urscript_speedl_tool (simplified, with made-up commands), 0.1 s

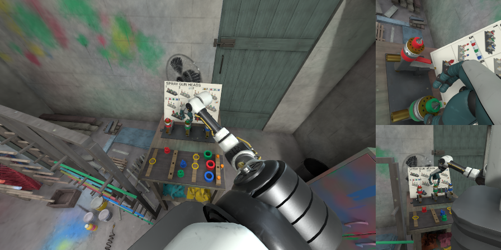R -7 562 602, 0 100 1, -70 0 72, 45, tips 15 17 125, 23 76 125, 6 77 126, -10 40 66, -21 39 60. Base. Head -40 45. Camera 1538, 0 71 70, 100 0 0

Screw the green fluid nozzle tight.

speedl(in_tool([0.028, 0.043, 0.000, 0.01, 0.01, -0.23]), a=5)
rq_move(135)
set_thumb([0.000, 0.000, 0.000])
set_index([0.000, 0.000, 0.000])
set_middle([0.000, 0.000, 0.000])
set_ring([0.000, 0.000, 0.000])
set_little([0.000, 0.000, 0.000])
set_base([0.000, 0.000, 0.00])
set_head([0.00, 0.00])
